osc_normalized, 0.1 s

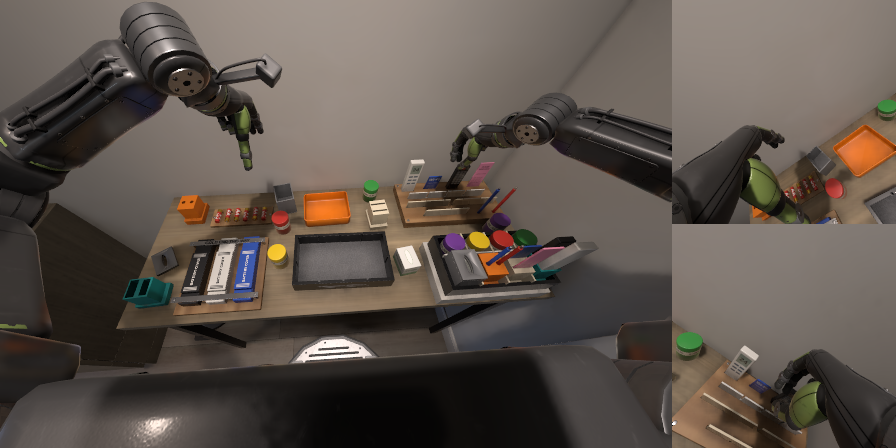R 556 -368 213, 7 0 -100, 100 1 7, 14, tips 15 32 124, 24 61 125, 7 61 125, -10 40 66, -21 39 60. L 503 145 326, 0 0 -100, -100 0 0, 96, tips 15 12 123, 23 -106 124, 6 -106 125, -10 -40 67, -21 -39 59. Base. Head -3 56. Camera 95 -5 621, 56 -3 -83, -6 -100 0

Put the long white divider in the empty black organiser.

[0.033, -0.036, -0.047, 0.001, -0.015, 0.001, 0.71, 0.000, 0.000, 0.000, 0.000, 0.000, 0.000, 0.000, 0.000, 0.000, 0.000, 0.000, 0.000, 0.000, 0.000, 0.000, 0.000, 0.000, 0.000, 0.000, 0.000, 0.000, -1.00, 0.000, 0.000, 0.000, 0.000, 0.000, 0.000, 0.000, 0.000, 0.000, 0.000, 0.000, 0.000, 0.000, 0.000, 0.000, 0.000, 0.000, 0.000, 0.000, 0.000]
